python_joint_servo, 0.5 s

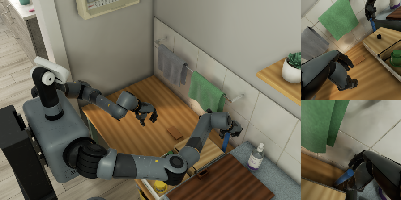R joints 63 48 -65 68 57 -51 50, 771 -252 169, 0 11 -99, 99 -14 -2, 47, tips 17 15 124, 26 79 125, 6 79 124, -13 40 66. L joints 38 35 -57 129 17 -101 78, 477 20 195, -1 -3 -100, -100 -4 1, 37, tips 17 -20 124, 26 -74 124, 6 -74 125, -13 -40 67. Torso joints 663. Base. Camera -88 -843 1354, 40 59 -70, 83 -56 0
right.servo_j([1.102, 0.844, -1.128, 1.182, 0.999, -0.896, 0.871])
right.gripper.move(0.047)
right.move_thumb(0.017, 0.015, 0.124)
right.move_index(0.026, 0.079, 0.125)
right.move_middle(0.006, 0.079, 0.124)
right.move_ring(-0.013, 0.040, 0.066)
left.servo_j([0.666, 0.614, -0.993, 2.246, 0.305, -1.767, 1.354])
left.gripper.move(0.037)
left.move_thumb(0.017, -0.020, 0.124)
left.move_index(0.026, -0.074, 0.124)
left.move_middle(0.006, -0.074, 0.125)
left.move_ring(-0.013, -0.040, 0.067)
torso.move(0.663)
base.move(0.000, 0.000, 0.000)

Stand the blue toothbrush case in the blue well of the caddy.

right.servo_j([1.076, 0.803, -1.139, 1.131, 0.971, -0.852, 0.875])
left.move_ring(-0.013, -0.040, 0.066)
